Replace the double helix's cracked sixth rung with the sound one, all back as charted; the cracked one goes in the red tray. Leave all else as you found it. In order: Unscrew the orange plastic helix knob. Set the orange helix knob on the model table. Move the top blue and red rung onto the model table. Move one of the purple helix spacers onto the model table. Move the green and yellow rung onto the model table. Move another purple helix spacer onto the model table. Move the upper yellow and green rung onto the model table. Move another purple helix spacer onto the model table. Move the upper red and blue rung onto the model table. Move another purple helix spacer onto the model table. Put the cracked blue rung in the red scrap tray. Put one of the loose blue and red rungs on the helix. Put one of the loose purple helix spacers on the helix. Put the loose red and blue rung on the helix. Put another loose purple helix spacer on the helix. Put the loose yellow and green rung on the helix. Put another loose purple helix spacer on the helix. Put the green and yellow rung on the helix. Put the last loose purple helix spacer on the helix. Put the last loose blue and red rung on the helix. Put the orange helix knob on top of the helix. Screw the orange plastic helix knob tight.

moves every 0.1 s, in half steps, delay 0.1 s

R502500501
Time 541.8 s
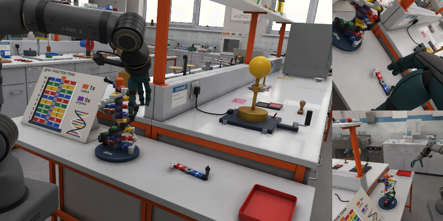C516 R485550430500600500525500597081t513490603i518589604m503590605e403503403

R502496501
R502484501e500486500
R502468501e500468500
R502452501e500452500
R500438503e500444500
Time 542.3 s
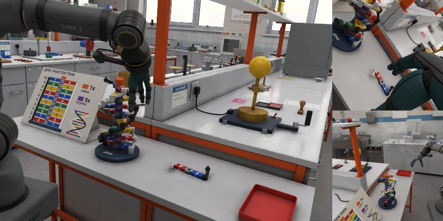C516 R485548430500600500525500597081t513490603i518589604m503590605e404502403

R500434503e500442500
R499432502e500442500
R500438500e500442500
R500442500e500442500
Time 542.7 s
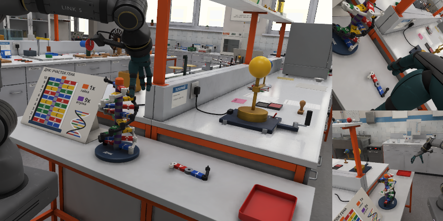C516 R485538430500600500525500597081t513490603i518589604m503590605e404493403

R502442501e500442500
R502444501e500442500
R502444501e500442500
R500444503e500442500
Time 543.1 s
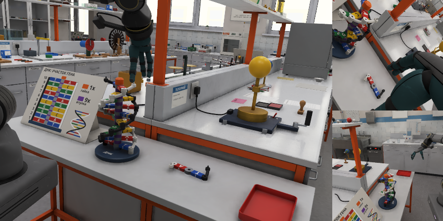C516 R485528430500600500525500597081t513490603i518589604m503590605e404484403

R500450503e500442500
R500462503e500448500
R502478501
hold
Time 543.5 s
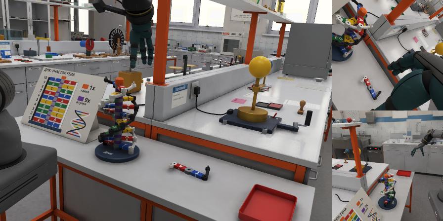C516 R485520430500600500525500597081t513490603i518589604m503590605e403475403

hold
hold
hold
B503500494
B509499479
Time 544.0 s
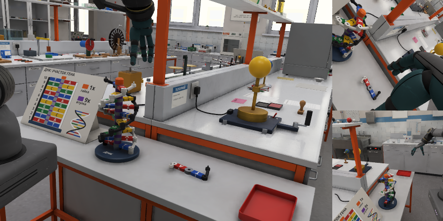C516 R485519430500600500525500597081t513490603i518589604m503590605e404473403

B517497461
B523495447
B526494438
B527495437
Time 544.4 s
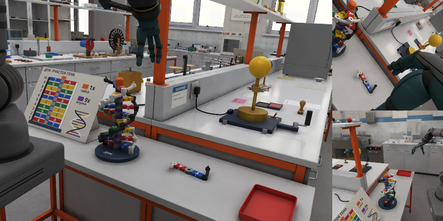C516 R491519427500600500535500594081t513490603i518589604m503590605e408473408

R500498500 B524496442
B519496454
B512497472
hold
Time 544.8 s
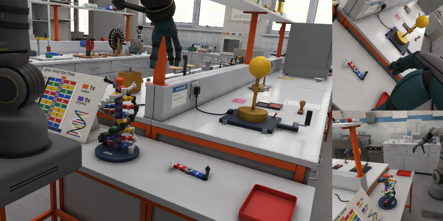C516 R501519420500600500550500587081t513490603i518589604m503590605e415473415

hold
hold
hold
hold
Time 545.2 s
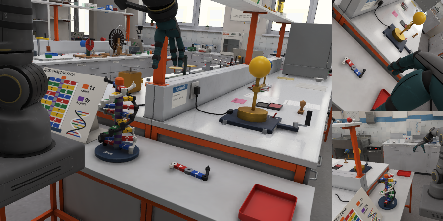C516 R502519419500600500552500586081t513490603i518589604m503590605e416473416

R508500517506490507500t500504501i500496501m500496500
R514502537511480514500t500510501i500490501m500490500
R527506571516462527500t500511501i500488501m500488500
R535510603519450537500t500513500i500488500m500488500
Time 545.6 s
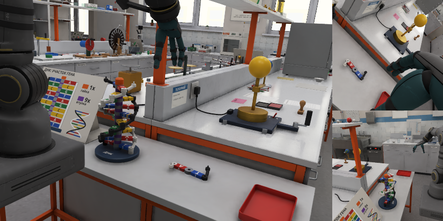C516 R502519421497600502548499588079t513493604i518584605m503586605e419473416

R535518638508444545500t500511500i500489500m500488500
R525528664496446549500t500511500i500489500m500488500
R507532681477458542500i500496500m500497500
R489534688463472529500t502526496i500484498m500492499
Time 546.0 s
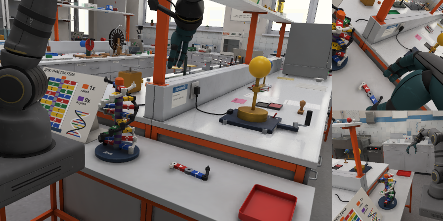C516 R507521439474597504522502597050t513507605i518570606m503571605e438477418

R467530687455486513500t500503500i500498500m500497500
R448524685453498497500t501516497i500488498m500491499
R430516677462508483500t499490501i500505500m500500501
R414510670472514470500m500501500
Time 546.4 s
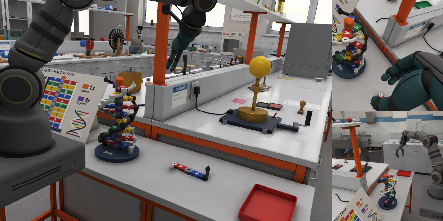C516 R503526468464591479509526596030t513521604i518561605m503565605e446482429

R395504653488518462500t499490501i500507501
R378500636502518457500
R372498605516514459500
R376500576521508463500
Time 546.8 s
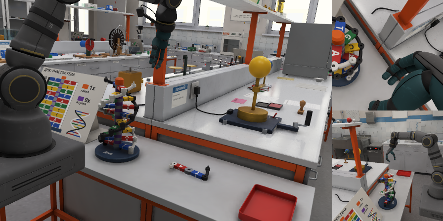C516 R488528493477593471522534591039t512514604i518565605m503565605e435478433

R400502548520504474500
R429504527516500483500
R461504513510500491500
R482502507
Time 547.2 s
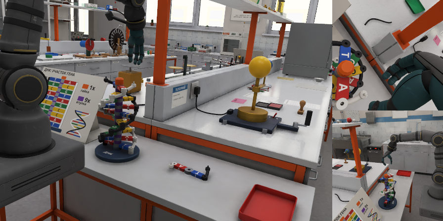C516 R472528503493598481531520593040t512513604i518566605m503566605e421474426

hold
hold
hold
hold
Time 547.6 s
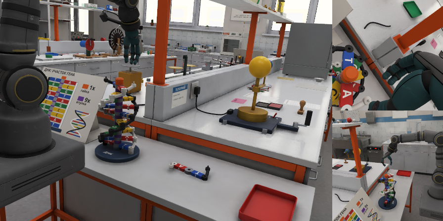C516 R469528504494598483531517594040t512513604i518566605m503566605e419473424

hold
hold
hold
R504500500
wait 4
R497502501504522506500
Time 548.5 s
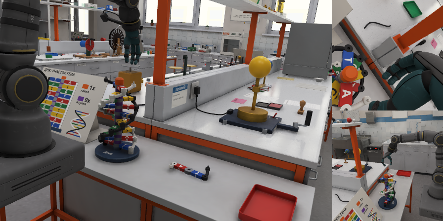C516 R470529504494598483531518594040t512513604i518566605m503566605e420473424

R494504504508544512500
R488508503513574519500
R483512503519596522500
R478514501527610523500
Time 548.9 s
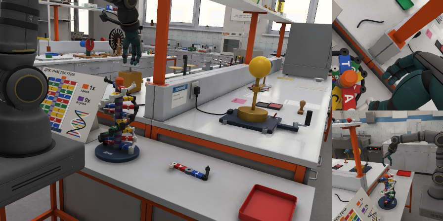C516 R469529504487598488547517587040t512513604i518566605m503566605e418473423

R476516500530616520500
R473518497535620515500
R471520496537620510500
R468522494540620504500
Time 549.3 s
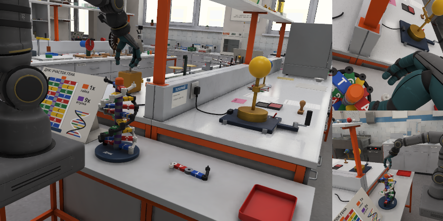C516 R464532505476596515587514547040t512513604i518566605m503566605e412473418

R468524494538616497500
R470522498534602493500
R477518498527584492500
R485512500518556493500e483502514
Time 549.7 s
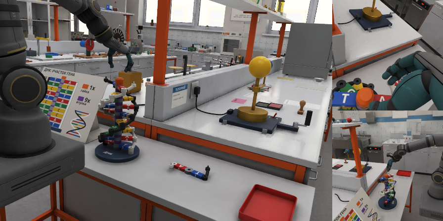C516 R460535505494590544599511490040t512513604i518566605m503566605e405474415

hold
hold
hold
hold
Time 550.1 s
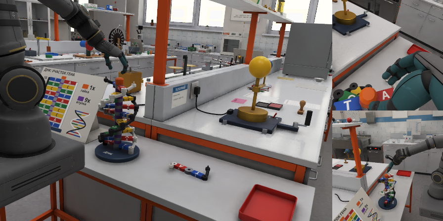C516 R458536505508586550594510467040t512513604i518566605m503566605e402474417

hold
hold
R509514515499500502500
R515528526
R517540531
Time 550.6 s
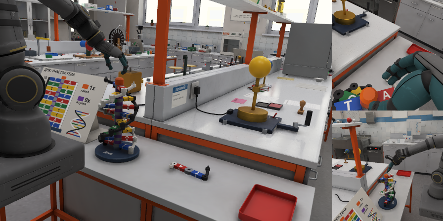C516 R458537506508586550594510467040t512513604i518566605m503566605e403474417

R513546525
R509544515
R504540506t500503500i500497500m500497500
R503530503t500506500i500495500m500495500
